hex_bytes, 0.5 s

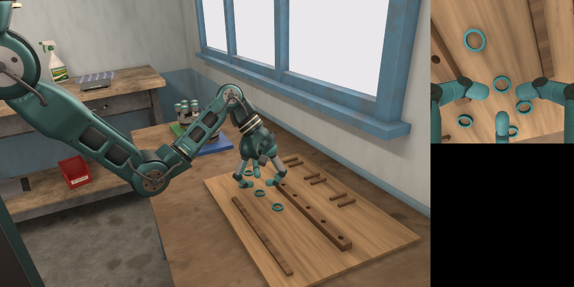R 72 456 686, 0 100 0, -87 0 49, 37, tips 0 -27 137, 23 13 136, -23 14 136. Base. Camera 498, -4 43 90, 99 10 0

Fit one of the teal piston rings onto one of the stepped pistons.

8027F8929800800800BE9800800800800800800800800800800800800
